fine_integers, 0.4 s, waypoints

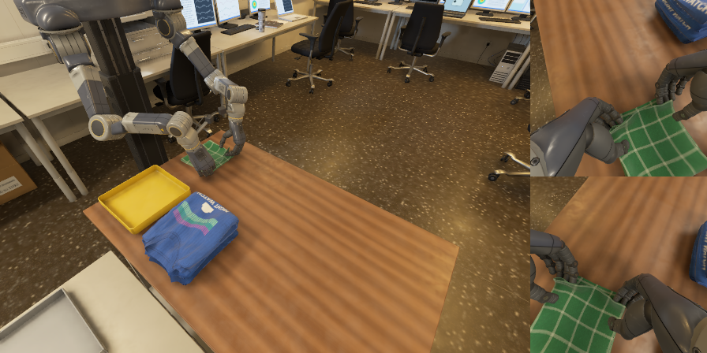R 531 -55 834, -52 30 -80, 84 1 -54, 28, tips 15 26 124, 21 68 125, 4 68 125, -13 69 122, -27 71 109. L 524 61 837, -50 -37 -78, -84 -1 54, 27, tips 15 -26 124, 21 -68 125, 4 -68 125, -13 -68 122, -28 -71 109. Base. Camera 1228 -529 1514, -46 57 -68, 77 64 1
53119,-5499,83438,-18512,-17013,2515,2753,1461,2578,12444,2131,6819,12548,398,6841,12534,-1254,6861,12175,-2730,7076,10919,52351,6125,83729,18539,-16446,-1828,2727,1486,-2610,12411,2097,-6845,12497,366,-6828,12483,-1278,-6836,12178,-2750,-7089,10916,0,0,0

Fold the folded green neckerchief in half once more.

55488,-5410,83569,-18685,-17364,2043,2813,1475,2532,12446,2128,6843,12547,401,6869,12532,-1252,6926,12167,-2703,7124,10919,54749,6144,83857,18725,-16768,-1449,2777,1504,-2596,12414,2095,-6862,12495,369,-6846,12481,-1275,-6801,12175,-2743,-7128,10916,1,7,-1
